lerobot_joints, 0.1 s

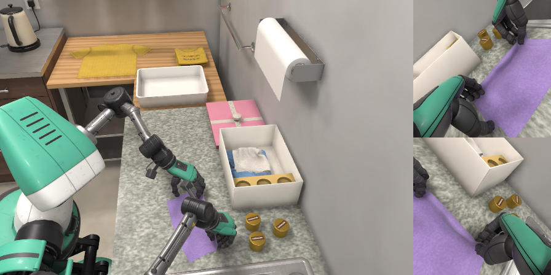R joints 135 44 -97 98 94 -72 37, 604 -108 24, -18 1 -98, 93 33 -17, 0, tips 15 39 123, 20 52 126, 4 51 125, -13 47 122, -28 49 109. L joints 136 51 -96 124 76 -71 66, 537 75 16, 3 -6 -100, -97 22 -4, 56, tips 14 -11 124, 21 -82 125, 4 -82 125, -12 -82 122, -28 -84 109. Torso joints 73. Base. Camera 498 -669 890, 11 76 -64, 99 -13 0
{"right_j1.pos": 135.2, "right_j2.pos": 44.1, "right_j3.pos": -97.2, "right_j4.pos": 97.8, "right_j5.pos": 94.4, "right_j6.pos": -71.9, "right_j7.pos": 37.3, "right_grip.pos": 0, "right_thumb_x.pos": 15.1, "right_thumb_y.pos": 39.3, "right_thumb_z.pos": 123.1, "right_index_x.pos": 20.5, "right_index_y.pos": 52.0, "right_index_z.pos": 125.5, "right_middle_x.pos": 4.3, "right_middle_y.pos": 51.3, "right_middle_z.pos": 124.5, "right_ring_x.pos": -12.7, "right_ring_y.pos": 47.1, "right_ring_z.pos": 122.0, "right_little_x.pos": -27.8, "right_little_y.pos": 49.2, "right_little_z.pos": 109.2, "left_j1.pos": 136.1, "left_j2.pos": 51.0, "left_j3.pos": -95.5, "left_j4.pos": 123.8, "left_j5.pos": 75.9, "left_j6.pos": -71.0, "left_j7.pos": 65.5, "left_grip.pos": 58, "left_thumb_x.pos": 14.4, "left_thumb_y.pos": -11.3, "left_thumb_z.pos": 124.4, "left_index_x.pos": 21.2, "left_index_y.pos": -82.3, "left_index_z.pos": 125.1, "left_middle_x.pos": 4.0, "left_middle_y.pos": -81.9, "left_middle_z.pos": 125.5, "left_ring_x.pos": -12.2, "left_ring_y.pos": -82.0, "left_ring_z.pos": 121.6, "left_little_x.pos": -27.7, "left_little_y.pos": -84.3, "left_little_z.pos": 109.2, "t1.pos": 73.1, "forward.pos": 0.0, "left.pos": 0.0, "turn_left.pos": 0.0}

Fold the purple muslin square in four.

{"right_j1.pos": 135.3, "right_j2.pos": 44.1, "right_j3.pos": -97.2, "right_j4.pos": 97.7, "right_j5.pos": 94.4, "right_j6.pos": -71.9, "right_j7.pos": 37.3, "right_grip.pos": 0, "right_thumb_x.pos": 15.5, "right_thumb_y.pos": 45.7, "right_thumb_z.pos": 120.9, "right_index_x.pos": 20.1, "right_index_y.pos": 46.3, "right_index_z.pos": 123.5, "right_middle_x.pos": 4.4, "right_middle_y.pos": 49.7, "right_middle_z.pos": 123.7, "right_ring_x.pos": -12.6, "right_ring_y.pos": 47.7, "right_ring_z.pos": 122.0, "right_little_x.pos": -27.7, "right_little_y.pos": 49.2, "right_little_z.pos": 109.2, "left_j1.pos": 136.0, "left_j2.pos": 50.2, "left_j3.pos": -95.9, "left_j4.pos": 123.2, "left_j5.pos": 74.9, "left_j6.pos": -71.8, "left_j7.pos": 67.4, "left_grip.pos": 82, "left_thumb_x.pos": 15.4, "left_thumb_y.pos": 4.0, "left_thumb_z.pos": 123.9, "left_index_x.pos": 21.3, "left_index_y.pos": -94.7, "left_index_z.pos": 125.1, "left_middle_x.pos": 4.0, "left_middle_y.pos": -94.8, "left_middle_z.pos": 125.5, "left_ring_x.pos": -12.2, "left_ring_y.pos": -95.4, "left_ring_z.pos": 121.6, "left_little_x.pos": -27.7, "left_little_y.pos": -94.8, "left_little_z.pos": 107.3, "t1.pos": 72.9, "forward.pos": -0.1, "left.pos": 0.0, "turn_left.pos": 0.0}
